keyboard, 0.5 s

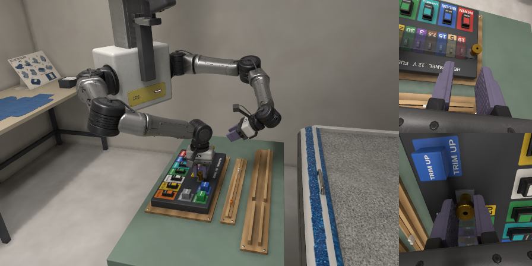R -12 635 958, 0 100 0, -99 0 14, 22. L 121 546 1095, -75 59 30, 29 -11 95, 30. Base. Camera 705, -1 44 90, 100 2 0

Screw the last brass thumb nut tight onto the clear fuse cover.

R> e25 x6
